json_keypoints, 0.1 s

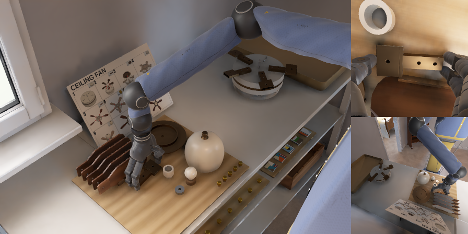R 779 48 831, 0 0 -100, -15 99 0, 121, tips 0 -72 178, 15 71 178, -15 71 179. Base. Camera -21 677 1996, 53 -53 -66, -72 -69 -3
{"arm": {"points": [778.5, 47.4, 951.1, 789.0, -21.9, 830.8, 768.6, 117.6, 831.4], "thumb": [0.0, -72.3, 177.9], "index": [15.2, 71.1, 178.4], "middle": [-15.2, 71.2, 178.8]}, "base": [0.0, 0.0, 0.000]}

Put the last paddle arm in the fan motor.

{"arm": {"points": [778.5, 47.2, 950.6, 787.8, -13.7, 830.4, 769.8, 109.1, 830.9], "thumb": [0.0, -64.9, 177.8], "index": [15.2, 63.1, 179.4], "middle": [-15.2, 65.4, 178.9]}}
